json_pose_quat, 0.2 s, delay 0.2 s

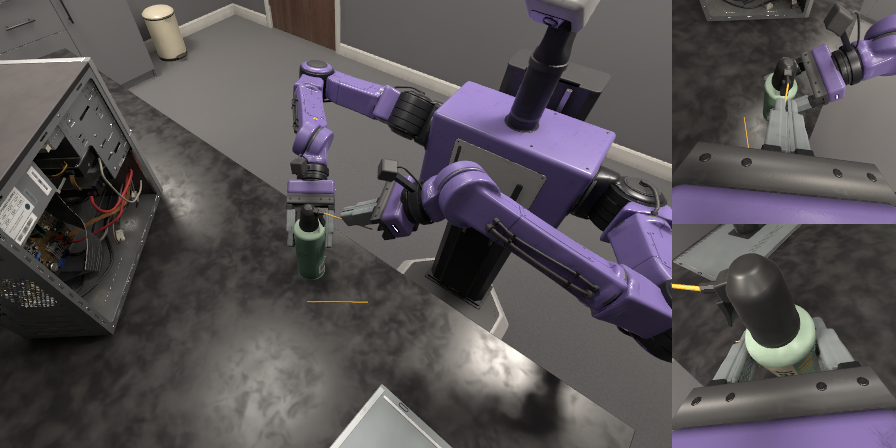R 494 -212 120, 69 52 -51, 60 -80 0, 65. L 458 -137 220, 25 -78 -57, -95 -31 0, 1. Camera 798 117 729, -48 -41 -78, -63 78 -2
{"right": {"position": [0.494, -0.212, 0.120], "rotation": [0.156, -0.825, -0.274, -0.469], "gripper": 0.065}, "left": {"position": [0.458, -0.137, 0.220], "rotation": [0.272, 0.718, -0.520, 0.373], "gripper": 0.001}}

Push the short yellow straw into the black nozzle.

{"right": {"position": [0.494, -0.211, 0.118], "rotation": [0.155, -0.825, -0.276, -0.467], "gripper": 0.056}, "left": {"position": [0.456, -0.140, 0.221], "rotation": [0.262, 0.730, -0.501, 0.384], "gripper": 0.000}}
